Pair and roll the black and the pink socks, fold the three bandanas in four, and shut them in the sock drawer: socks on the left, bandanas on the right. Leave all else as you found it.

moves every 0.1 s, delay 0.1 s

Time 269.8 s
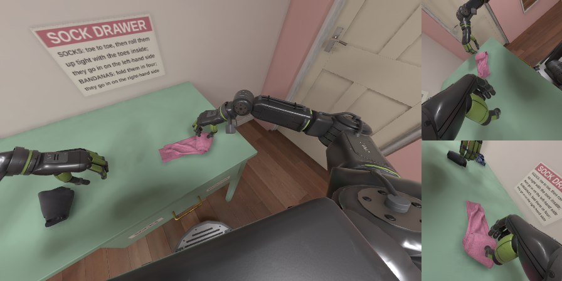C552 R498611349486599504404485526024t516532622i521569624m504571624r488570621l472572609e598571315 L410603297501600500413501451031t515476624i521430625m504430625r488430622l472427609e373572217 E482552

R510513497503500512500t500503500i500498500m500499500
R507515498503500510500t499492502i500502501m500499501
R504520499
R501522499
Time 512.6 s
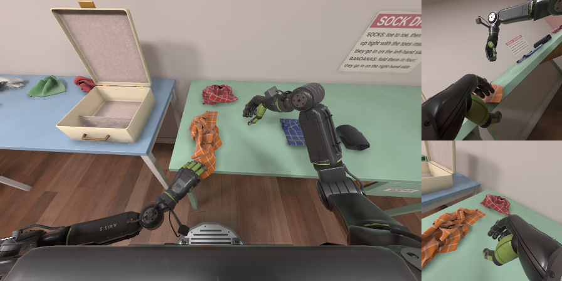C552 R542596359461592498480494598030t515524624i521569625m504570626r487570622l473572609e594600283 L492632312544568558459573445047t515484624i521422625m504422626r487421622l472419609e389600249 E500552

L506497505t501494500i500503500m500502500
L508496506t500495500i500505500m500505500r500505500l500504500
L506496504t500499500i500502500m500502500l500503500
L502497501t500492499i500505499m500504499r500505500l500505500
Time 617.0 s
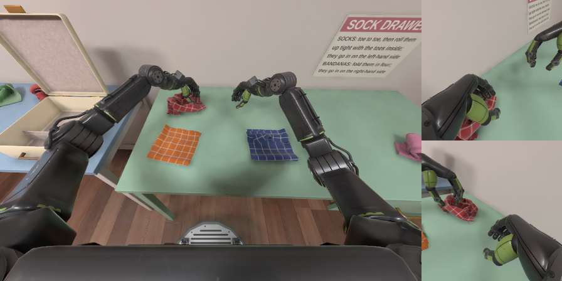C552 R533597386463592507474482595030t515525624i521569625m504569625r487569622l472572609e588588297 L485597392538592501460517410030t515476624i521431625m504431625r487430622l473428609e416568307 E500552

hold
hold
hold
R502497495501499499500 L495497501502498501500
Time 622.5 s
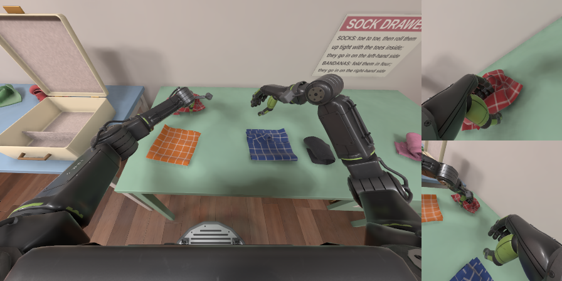C552 R550587363474595516459474587030t515525624i521569625m504569625r487569622l472572609e608588281 L475622409496597523514524404050t515486624i521421625m504421625r487422622l472421609e435575310 E500552

L500499499499500499500t500496500i500505500m500505500r500503500l500502500
L500499499498500499500t500497500i500502500m500501500r500504500l500503500
L499499499t501486497i500507499m500503499r500504500
L499500499499500500500t500497500i500504500m500505500r500505500l500505500
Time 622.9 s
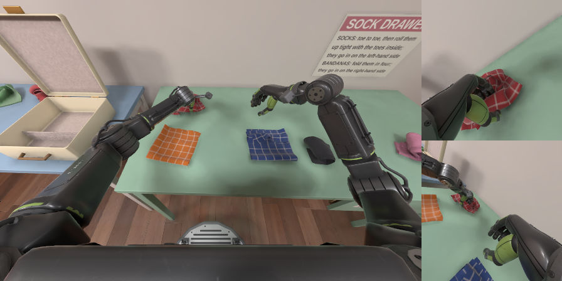C552 R550587363474595516459474587030t515525624i521569625m504569625r487569622l472572609e608588281 L475623409497598521514521403039t515479624i521425625m504425625r487427622l472425609e436575311 E500552

L499500499499500500500t500498500m500504500
L500499499499500500500t499501502i500502501m500504501r500505500l500505500
L499499499499500499500i500503501m500504501
L499500499498500499500t500497500i500504500m500505500r500505500l500505500
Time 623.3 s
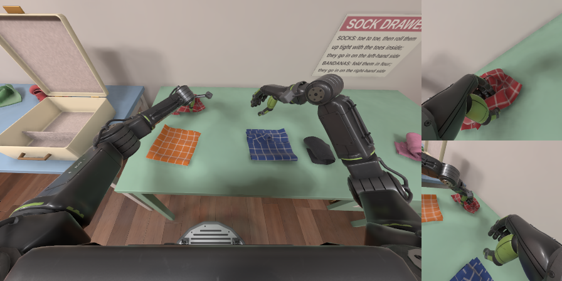C552 R550587363474595516459474587030t515525624i521569625m504569625r487569622l472572609e608588281 L475623409497598519514520403030t515474624i521430625m504430625r487432622l472430609e437574311 E500552

Lt500496500i500505500m500506500
L500499499499500500500t501492498i500505499m500502499r500504500l500504500
L499499499499500500500t502480494i500510497m500505498r500503500l500503500
L499499499499500500500t503469488i499516495m500508497r500503500l500504500
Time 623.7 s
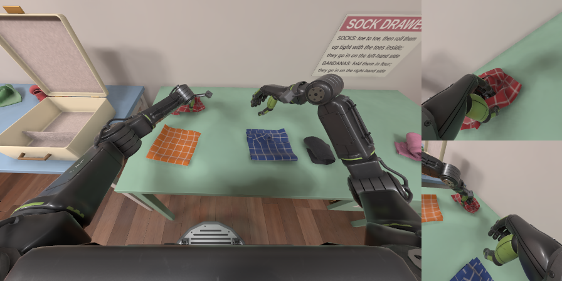C552 R550587363474595516459474587030t515525624i521569625m504569625r487569622l472572609e608588281 L475623409497598517514518403020t515470624i521435625m504435625r487436622l472434609e438574311 E500552

L498500499499500500500t503473488i499514495m500508497
L499500499499500499500i500511496m500506498r500503500
L499499499498500499500t502484492i500513495m500505498r500503500l500502500
L499499499i500514495l500502500
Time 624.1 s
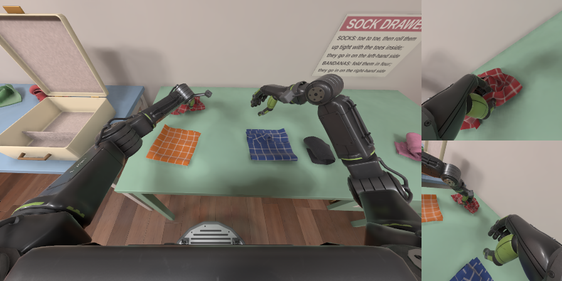C552 R550587363474595516459474587030t515525624i521569625m504569625r487569622l472572609e608588281 L475624409498599515514515402000t517452619i521440624m504441623r487440622l472438609e439574311 E500552

Lt502484492i499515495m500505499r500502500l501503500
Lr500502500
Lt502484492i499517494r500502500l500502500
Lt502483492m501505499r500502500l500502500
Lt502483491r500502500
Lt502482490i499518493l500502500
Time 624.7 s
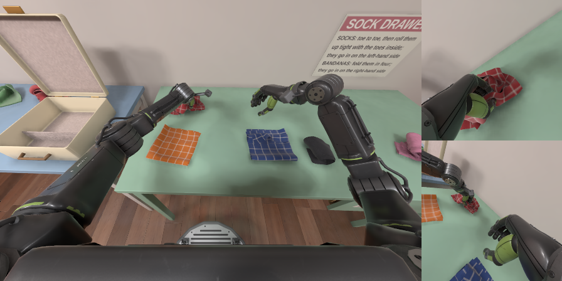C552 R550587363474595516459474587030t515525624i521569625m504569625r487569622l472572609e608588281 L475624409498599514514514402000t517452620i521439625m504444623r487444622l472442609e439573312 E500552

Li499519493m500505498r500502500
Li498519493
Lt501482491l500501500
Lt502482491
Li499519493m501505498r500501500
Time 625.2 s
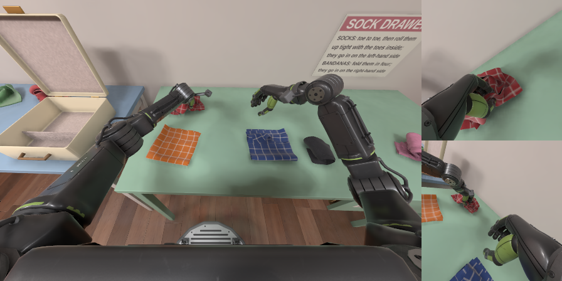C552 R550587363474595516459474587030t515525624i521569625m504569625r487569622l472572609e608588281 L475624409498599514514514402000t516451619i521440625m504445623r487446622l472444609e439573312 E500552

Lt503481490i499520492l500501500
L500494498
L500488498m500506497r500501500
L500480498499500500500e497488502
L500475498499501500500
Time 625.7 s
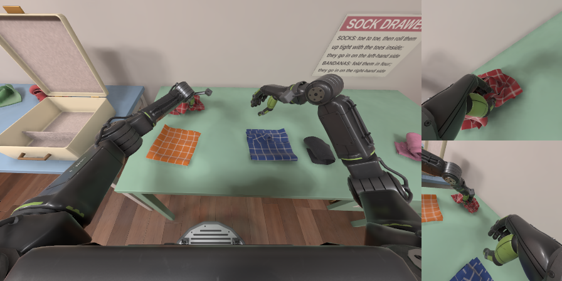C552 R550587363474595516459474587030t515525624i521569625m504569625r487569622l472572609e608588281 L475622409498599514514514402000t516451620i521439626m504445624r487447622l472445609e439572312 E500552

L501472497501502500500i499521492
L502472496502502500500
L503472495504504500500
L504472495505506500500l500501500
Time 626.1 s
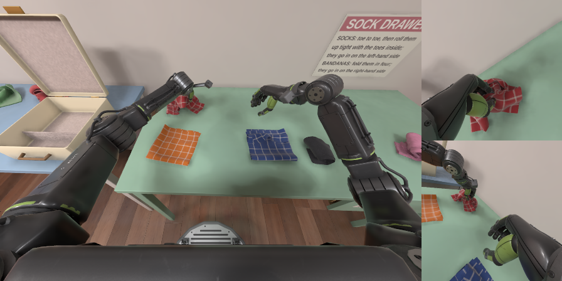C552 R550587363474595516459474587030t515525624i521569625m504569625r487569622l472572609e608588281 L476611408498599515512515402000t516451620i520439626m503445624r487448622l472445609e435568313 E500552

L504473494506506500500
L505473494506506500500
L505474494505506500500
L504473494505506500500e490491500
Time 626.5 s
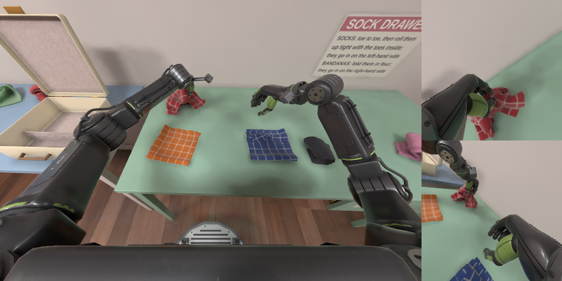C552 R550587363474595516459474587030t515525624i521569625m504569625r487569622l472572609e608588281 L479599406500597524503524403000t516451620i520439626m503445624r487448622l472446609e429566312 E500552

L505473494506506500500e489491499
L504475494506506500500
L503481495504505500500
L501487497502503500500
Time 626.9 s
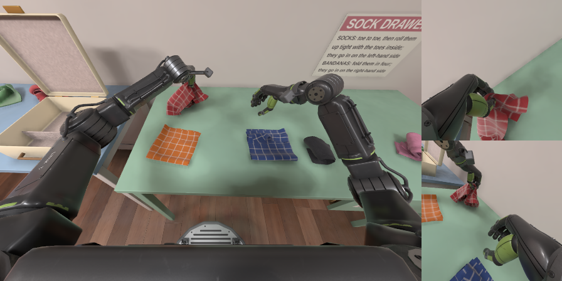C552 R550587363474595516459474587030t515525624i521569625m504569625r487569622l472572609e608588281 L481589405502595531495531405000t516451620i520439626m503445624r487448622l472446609e425563312 E500552

L501493499
L500497499
hold
hold
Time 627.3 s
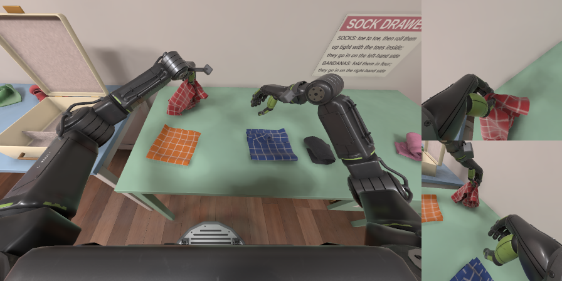C552 R550587363474595516459474587030t515525624i521569625m504569625r487569622l472572609e608588281 L482585404503594533492533406000t516451620i520439626m503445624r487448622l472446609e424562312 E500552

hold
hold
hold
hold
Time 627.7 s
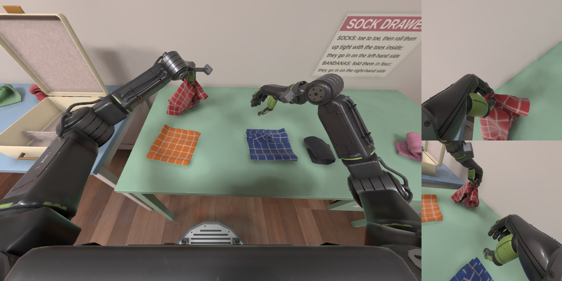C552 R550587363474595516459474587030t515525624i521569625m504569625r487569622l472572609e608588281 L482585404503594533492533406000t516451620i520439626m503445624r487448622l472446609e424562312 E500552

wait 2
L500498499
L501494498502501500500
L503489498503502499500
L505481498503502499500
L507475498504503499500
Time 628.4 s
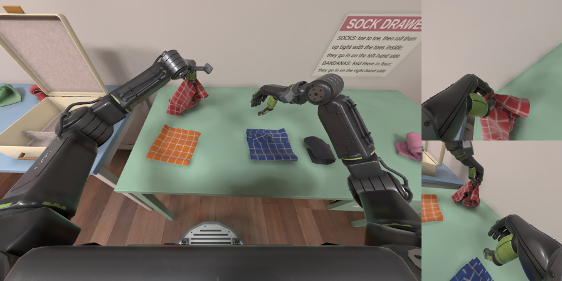C552 R550587363474595516459474587030t515525624i521569625m504569625r487569622l472572609e608588281 L483582404504593536490536407000t516451620i520439626m503445624r487448622l472446609e424561312 E500552

L509473497505503499500
L509473497506503499500
L509472497506503499500
L509472497505504499500e503488503
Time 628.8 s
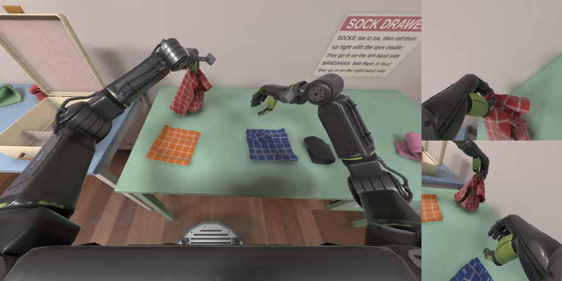C552 R550587363474595516459474587030t515525624i521569625m504569625r487569622l472572609e608588281 L487570404507590542487543411000t516451620i520439626m503445624r487448622l472446609e424558312 E500552

L509472497505504499500e502488502
L508473497505503499500e503490502
L508473497505503499500e504492502
L508473497505504499500e504492502
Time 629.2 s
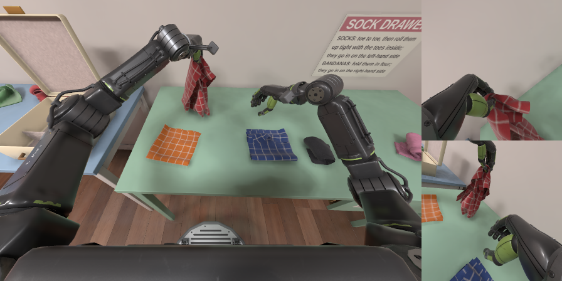C552 R550587363474595516459474587030t515525624i521569625m504569625r487569622l472572609e608588281 L491559403510587549483550415000t516451620i520439626m503445624r487448622l472446609e425554313 E500552

L509473497505504499500e503491501
L509472497506503499500e503490501
L509473495505503499500
L510474494505503498500
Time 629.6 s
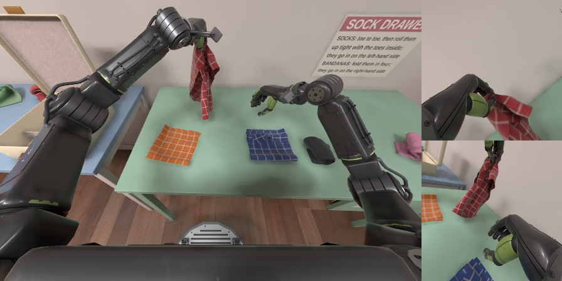C552 R550587363474595516459474587030t515525624i521569625m504569625r487569622l472572609e608588281 L496547403514583555479556420000t516451620i520439626m503445624r487448622l472446609e426550314 E500552

L511474493505503498500
L511475492505503499500
L511474491504503499500
L511475491504503498500
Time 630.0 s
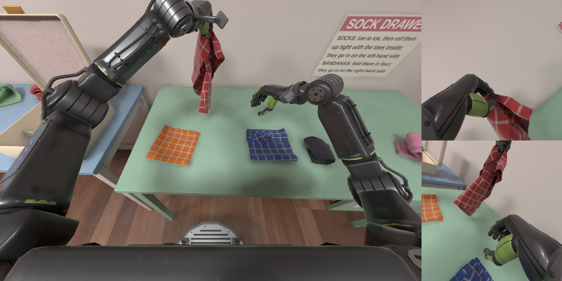C552 R550587363474595516459474587030t515525624i521569625m504569625r487569622l472572609e608588281 L501537401518579559477562425000t516451620i520439626m503445624r487448622l472446609e428546314 E500552

L511475491504503498500
L511476490505504498500
L510476489505504498500
L509477487504503499500e503491500
